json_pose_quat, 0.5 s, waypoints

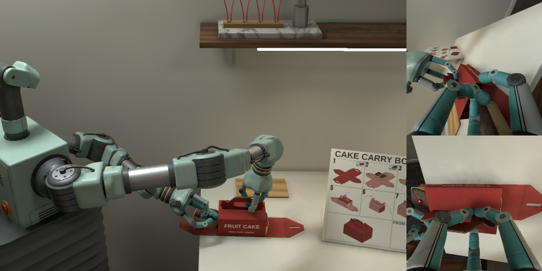R 595 -385 87, -4 18 -98, 20 -96 -19, 5, tips 0 -10 145, 9 4 145, -10 5 145. L 466 -338 87, 42 -85 -31, -85 -25 -47, 24, tips 0 18 137, -17 9 108, -20 -11 147. Base. Camera -477 -1259 1102, 61 63 -48, 71 -70 0
{"right": {"position": [0.595, -0.385, 0.087], "rotation": [0.094, -0.990, -0.102, 0.013], "gripper": 0.005, "thumb": [0.000, -0.010, 0.145], "index": [0.009, 0.004, 0.145], "middle": [-0.010, 0.005, 0.145]}, "left": {"position": [0.466, -0.338, 0.087], "rotation": [0.169, 0.555, -0.590, 0.561], "gripper": 0.024, "thumb": [0.000, 0.018, 0.137], "index": [-0.017, 0.009, 0.108], "middle": [-0.020, -0.011, 0.147]}, "base": [0.000, 0.000, 0.000]}

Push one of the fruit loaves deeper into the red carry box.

{"right": {"position": [0.595, -0.386, 0.085], "rotation": [0.094, -0.990, -0.101, 0.013], "gripper": 0.003, "index": [0.007, 0.006, 0.145], "middle": [-0.008, 0.004, 0.145]}, "left": {"gripper": 0.025, "thumb": [0.000, 0.017, 0.136], "index": [-0.017, 0.010, 0.109], "middle": [-0.021, -0.012, 0.148]}, "base": [-0.001, 0.000, 0.000]}
